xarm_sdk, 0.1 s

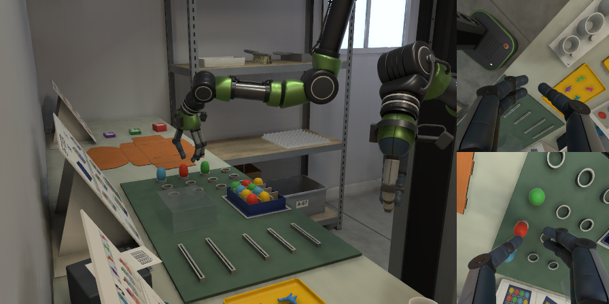R 516 -428 891, 0 0 -100, -54 84 1, 32, tips 0 -25 145, 12 24 147, -12 24 147. L 379 290 981, 0 0 -100, 77 64 0, 16, tips 0 17 146, 12 -16 146, -12 -16 146. Base. Camera 905 803 1266, -38 -88 -27, -92 40 -2
right.set_servo_cartesian([515.7, -428.2, 891.5, 179.6, -0.1, -147.4])
right.set_gripper_position(219)
right.move_thumb(0.0, -25.3, 145.1)
right.move_index(11.5, 24.4, 146.6)
right.move_middle(-11.5, 24.1, 146.6)
left.set_servo_cartesian([378.8, 289.6, 981.1, -179.8, 0.2, 129.8])
left.set_gripper_position(106)
left.move_thumb(0.0, 17.1, 145.6)
left.move_index(11.5, -15.7, 146.4)
left.move_middle(-11.5, -15.7, 146.4)
base.move(0.0, 0.0, 0.0)

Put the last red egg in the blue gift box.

right.set_servo_cartesian([530.2, -451.8, 875.5, 180.0, 0.1, -148.9])
right.move_thumb(0.0, -25.8, 145.1)
right.move_index(11.5, 24.5, 146.6)
right.move_middle(-11.5, 24.2, 146.6)
left.set_servo_cartesian([378.7, 289.6, 981.1, -179.8, 0.3, 129.8])
left.set_gripper_position(104)
left.move_thumb(0.0, 17.1, 145.7)
left.move_index(11.5, -15.8, 146.3)
left.move_middle(-11.5, -15.8, 146.3)
base.move(0.0, 0.1, 0.0)
